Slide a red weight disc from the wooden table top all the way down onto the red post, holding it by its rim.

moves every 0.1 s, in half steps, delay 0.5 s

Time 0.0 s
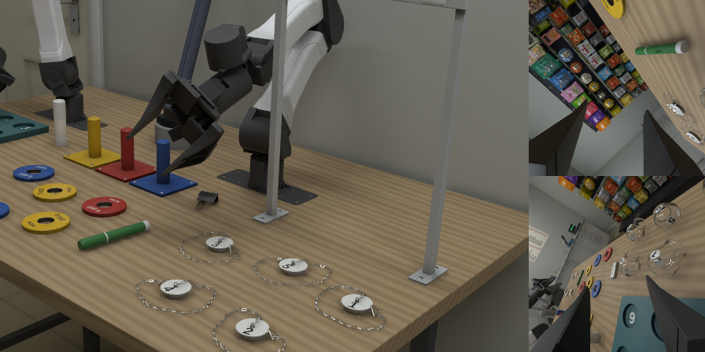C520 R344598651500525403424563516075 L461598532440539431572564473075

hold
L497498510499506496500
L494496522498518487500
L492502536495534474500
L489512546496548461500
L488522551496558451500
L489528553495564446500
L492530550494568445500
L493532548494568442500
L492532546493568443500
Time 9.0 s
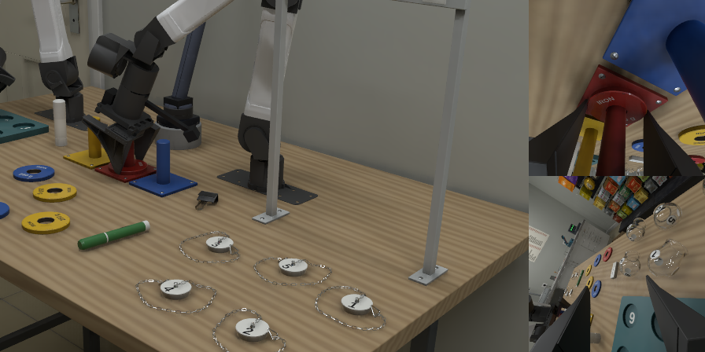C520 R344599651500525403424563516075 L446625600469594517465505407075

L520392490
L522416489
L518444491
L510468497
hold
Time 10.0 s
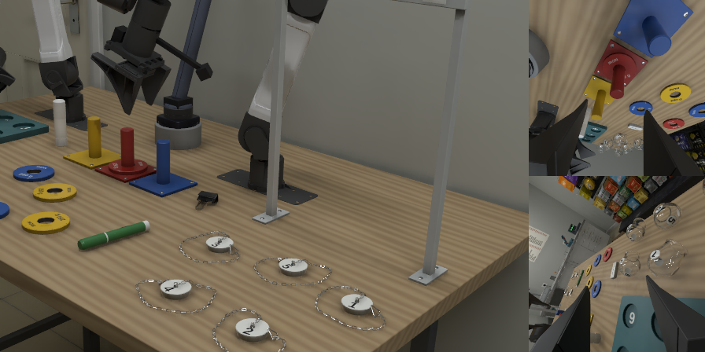C520 R344599651500525403424563516075 L452595597469594517465505407075

hold
hold
hold
hold
hold
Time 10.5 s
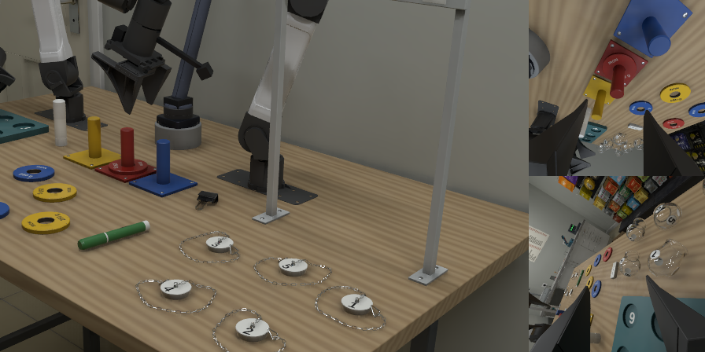C520 R344599651500525403424563516075 L452595597469594517465505406075

hold
hold
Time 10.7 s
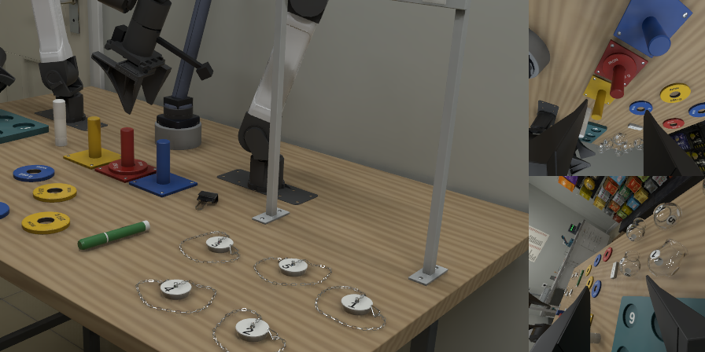C520 R344599651500525403424563516075 L452595597469594517465505406075

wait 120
L500492500
done
